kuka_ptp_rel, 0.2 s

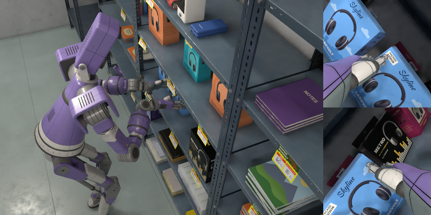R joints 43 13 -52 106 -36 -57 151, 551 54 126, 68 70 -19, 68 -71 -20, 36, tips 68 88 87, 32 135 106, 6 143 112, -22 136 107. L joints 30 30 -27 115 -9 -36 132, 553 99 127, 62 -77 -19, -74 -64 20, 36, tips 69 -88 86, 32 -134 106, 6 -142 112, -21 -135 107. Torso joints 435. Base. Camera -59 -1254 1467, 27 65 -71, 92 -38 0

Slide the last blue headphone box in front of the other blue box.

R: PTP_REL {A1 0.10, A2 -0.03, A3 0.09, A4 0.74, A5 0.44, A6 -0.62, A7 -0.66}
R: GRIP(32.9)
R: SET_index({index_x -0.1, index_y -1.3, index_z 0.8})
R: SET_ring({ring_x 0.7, ring_y -1.8, ring_z 0.4})
L: PTP_REL {A1 0.21, A2 0.20, A3 0.01, A4 0.72, A5 0.43, A6 -0.77, A7 -0.18}
L: GRIP(32.7)
L: SET_index({index_x 0.0, index_y 1.8, index_z 1.4})
